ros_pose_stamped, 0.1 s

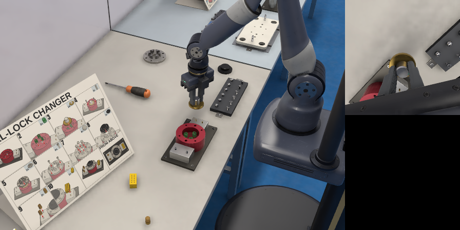R 409 54 81, 0 0 -100, -51 -86 0, 24. Base. Camera 5 1190 1069, 30 -69 -66, -91 -40 0
pose: {position: {x: 0.4088, y: 0.0539, z: 0.0811}, orientation: {x: 0.964, y: -0.265, z: -0.001, w: 0.001}}
gripper: {position: 0.0244}
base: {forward: 0.0000, left: 0.0000, turn_left: 0.000}

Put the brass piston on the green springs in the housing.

pose: {position: {x: 0.3973, y: 0.0997, z: 0.0917}, orientation: {x: 0.964, y: -0.265, z: -0.002, w: 0.000}}
gripper: {position: 0.0196}
